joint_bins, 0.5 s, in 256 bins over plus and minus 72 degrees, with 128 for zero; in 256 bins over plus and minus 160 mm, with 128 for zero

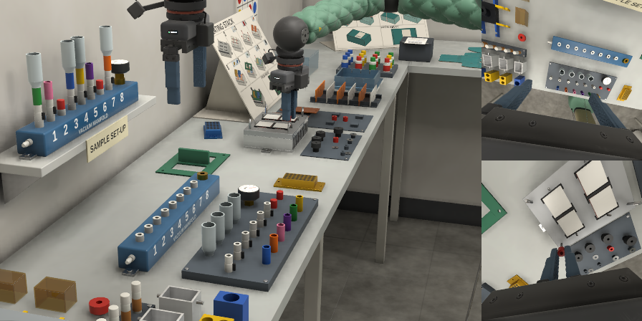R joints 93 42 -97 116 -91 84 -87, 681 -112 95, 0 0 -100, -34 -94 0, 13. L joints -21 121 21 102 118 -82 21, 693 556 329, 0 0 -100, 0 -100 0, 110. Torso joints 641. Base. Camera 195 1803 678, 29 -90 -34, -95 -31 0

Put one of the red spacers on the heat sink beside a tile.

127 128 127 128 127 127 128 18 128 128 128 128 128 128 128 255 128 128 128 128
